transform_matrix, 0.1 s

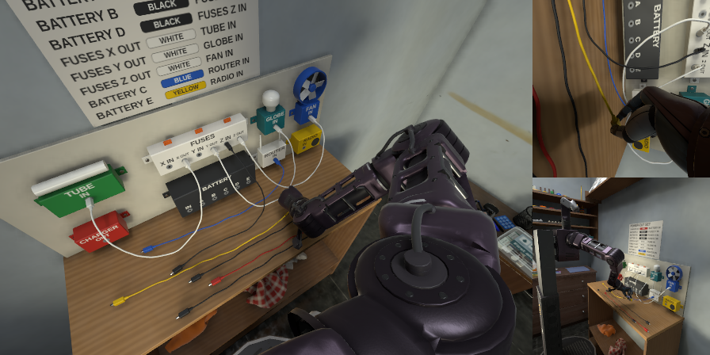R 389 -372 870, 16 -62 -76, 97 24 0, 1, tips 13 30 104, 14 49 105, 5 37 56, -8 33 51, -18 33 46. Base. Head -37 50. Camera 111 -50 1499, 51 -38 -77, -60 -80 0
matrix: -0.189 0.970 0.156 0.389 0.741 0.245 -0.625 -0.372 -0.644 -0.003 -0.765 0.870; gripper: 0.001; thumb: 0.013 0.030 0.104; index: 0.014 0.049 0.105; middle: 0.005 0.037 0.056; ring: -0.008 0.033 0.051; little: -0.018 0.033 0.046
base: 0.000 0.000 0.000
head: -0.648 0.880

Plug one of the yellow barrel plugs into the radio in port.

matrix: -0.339 0.897 0.282 0.385 0.686 0.441 -0.578 -0.372 -0.643 -0.002 -0.766 0.891; gripper: 0.000; thumb: 0.014 0.041 0.101; index: 0.015 0.039 0.102; middle: 0.005 0.037 0.054; ring: -0.008 0.033 0.049; little: -0.018 0.034 0.044
